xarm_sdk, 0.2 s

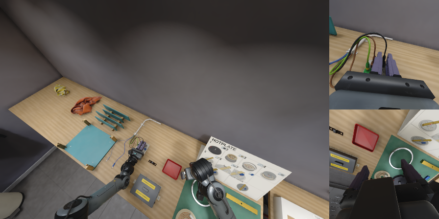R 274 -167 212, 0 0 -100, 0 -100 0, 94. L 553 117 44, 84 -50 -20, -51 -86 0, 15. Base. Camera 232 -10 918, 58 -8 -81, -14 -99 0
right.set_servo_cartesian([274.0, -167.1, 211.8, -180.0, 0.0, 0.0])
right.set_gripper_position(850)
left.set_servo_cartesian([553.1, 116.6, 44.2, 179.1, -78.6, -29.7])
left.set_gripper_position(138)
base.move(0.0, 0.0, 0.0)

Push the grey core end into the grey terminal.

right.set_servo_cartesian([274.0, -167.1, 211.7, -180.0, 0.0, 0.0])
left.set_servo_cartesian([550.8, 118.4, 45.2, 179.2, -77.2, -29.7])
left.set_gripper_position(201)
base.move(0.0, -0.1, 0.0)
